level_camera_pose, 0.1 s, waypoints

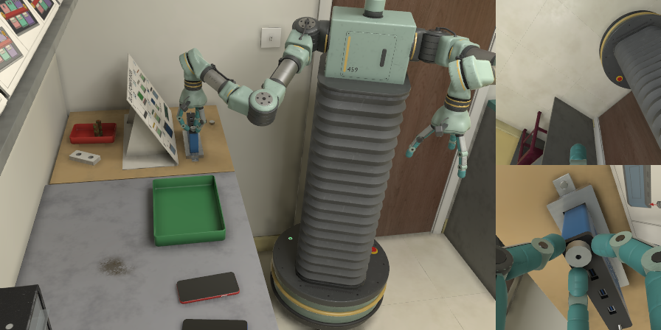R -164 813 1491, -2 100 0, -72 -2 69, 26, tips 0 -21 147, 18 11 147, -18 10 146. L 545 670 1101, 0 100 0, -98 0 17, 142, tips 0 82 147, 71 -41 147, -71 -41 147. Base. Camera 929, 2 54 84, 100 -3 0
R459703623498600500428498569026t500500500i500500500m500500500 L636668525500600500402500517142t500500500i500500500m500500500 B500500500

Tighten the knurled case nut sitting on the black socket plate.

R459703623498600500402498478029t500498499i502501499m499501500 L636668525500600500402500518142
